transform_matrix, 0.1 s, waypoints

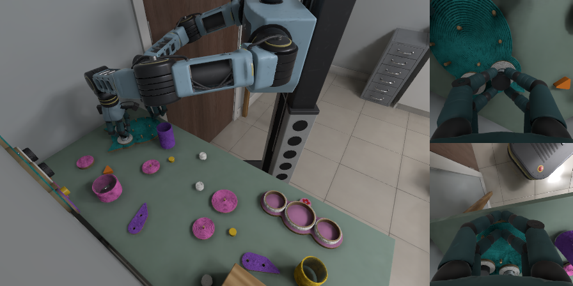R 465 8 33, 0 0 -100, -69 72 0, 0, tips 19 -6 130, 19 7 131, -19 6 130, -19 -7 130. L 570 137 51, 0 0 -100, -8 100 0, 10, tips 19 12 130, 19 -14 130, -19 -14 130, -19 13 130. Base. Camera 208 746 618, 1 -70 -72, -100 -1 -1
right matrix: -0.720 -0.694 0.001 0.465 -0.694 0.720 -0.003 0.008 0.002 -0.003 -1.000 0.033; gripper: 0.000; thumb: 0.019 -0.006 0.130; index: 0.019 0.007 0.131; middle: -0.019 0.006 0.130; ring: -0.019 -0.007 0.130
left matrix: -0.997 -0.078 -0.002 0.570 -0.078 0.997 -0.004 0.137 0.003 -0.004 -1.000 0.051; gripper: 0.010; thumb: 0.019 0.012 0.130; index: 0.019 -0.014 0.130; middle: -0.019 -0.014 0.130; ring: -0.019 0.013 0.130
base: 0.000 0.000 0.000

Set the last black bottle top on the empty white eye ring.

right matrix: -0.726 -0.688 -0.001 0.465 -0.688 0.726 -0.005 0.009 0.004 -0.003 -1.000 0.033; thumb: 0.019 -0.004 0.130; index: 0.019 0.004 0.129; middle: -0.019 0.002 0.129; ring: -0.019 -0.004 0.129
left matrix: -0.998 -0.060 0.003 0.571 -0.060 0.998 -0.003 0.137 -0.002 -0.003 -1.000 0.049; gripper: 0.000; thumb: 0.019 0.009 0.129; index: 0.019 -0.008 0.128; middle: -0.019 -0.008 0.129; ring: -0.019 0.007 0.128
base: 0.001 0.000 0.000
